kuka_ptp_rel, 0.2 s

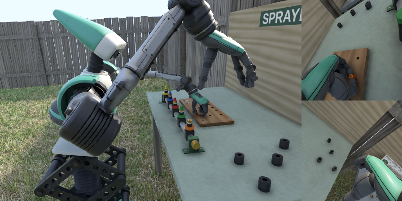R joints 133 80 -74 102 -89 100 -159, 452 -398 356, 1 0 -100, 100 0 1, 96, tips 15 -12 123, 21 106 124, 4 106 125, -13 107 122, -28 104 102. L joints 97 54 -92 90 99 -48 -20, 598 175 22, 1 0 -100, -62 79 0, 3, tips 17 -33 107, 18 -58 108, 7 -44 74, -10 -40 66, -21 -39 59. Torso joints 179. Base. Camera 217 -890 485, 9 95 -31, 99 -11 -5

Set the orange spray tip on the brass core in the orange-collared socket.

L: PTP_REL {A1 0.22, A2 0.17, A3 0.13, A4 0.24, A5 0.02, A6 -0.29, A7 0.14}
L: GRIP(0.4)
L: SET_thumb({thumb_x 0.9, thumb_y -2.3, thumb_z -2.7})
L: SET_index({index_x 1.0, index_y 4.1, index_z -2.7})
L: SET_middle({middle_x 0.0, middle_y 0.0, middle_z -2.6})
L: SET_ring({ring_x 0.1, ring_y -0.5, ring_z -2.4})
L: SET_little({little_x -0.4, little_y 0.0, little_z -2.2})
